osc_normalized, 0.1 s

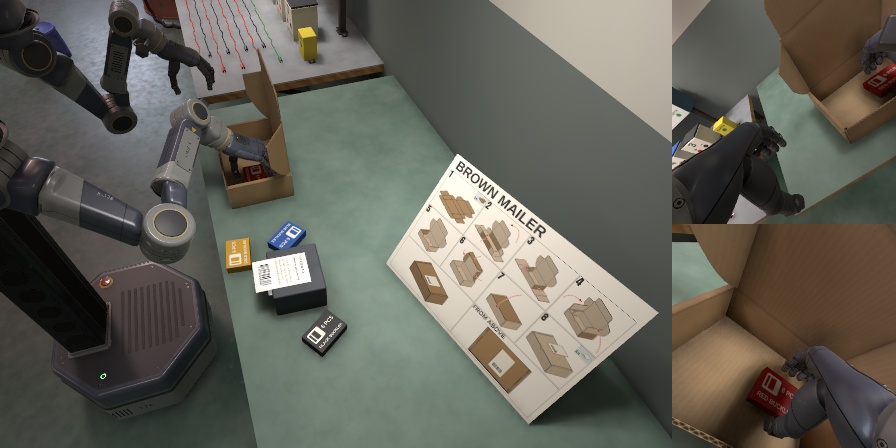R 524 -11 39, 0 0 -100, 100 0 0, 70, tips 15 4 124, 21 89 125, 4 90 125, -13 90 122, -28 90 109. L 419 265 141, 0 0 -100, -100 0 0, 73, tips 15 -3 124, 21 -91 125, 4 -91 125, -13 -91 121, -27 -92 108. Base. Camera 483 -892 838, 19 61 -77, 95 -30 0

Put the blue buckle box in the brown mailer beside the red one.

[-0.052, -0.038, 0.126, 0.001, 0.002, 0.038, -1.00, 0.000, -0.021, -0.006, 0.000, 0.000, 0.000, 0.000, 0.022, 0.001, 0.000, 0.022, 0.001, 0.000, 0.018, -0.003, 0.000, 0.000, 0.000, 0.000, 0.000, 0.000, -0.53, 0.000, 0.000, 0.000, 0.000, 0.000, 0.000, 0.000, 0.000, 0.000, 0.000, 0.000, 0.000, 0.000, 0.000, 0.000, 0.000, 0.000, 0.000]
